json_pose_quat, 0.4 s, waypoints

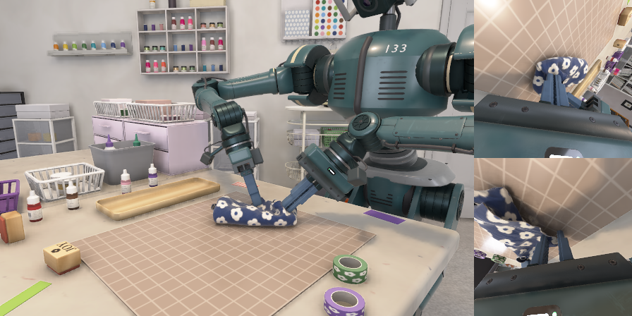R 378 -119 23, -6 41 -91, -72 -65 -24, 18. L 389 -16 44, 47 -52 -71, 49 -52 70, 2. Base. Camera 889 360 271, -67 -71 -21, -73 68 -1
{"right": {"position": [0.378, -0.119, 0.023], "rotation": [0.180, -0.901, 0.378, 0.111], "gripper": 0.018}, "left": {"position": [0.389, -0.016, 0.044], "rotation": [0.354, 0.862, 0.337, 0.134], "gripper": 0.002}, "base": [0.000, 0.000, 0.000]}

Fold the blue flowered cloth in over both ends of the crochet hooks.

{"right": {"position": [0.384, -0.114, 0.060], "rotation": [0.159, -0.903, 0.382, 0.112], "gripper": 0.058}, "left": {"position": [0.387, -0.015, 0.046], "gripper": 0.006}}
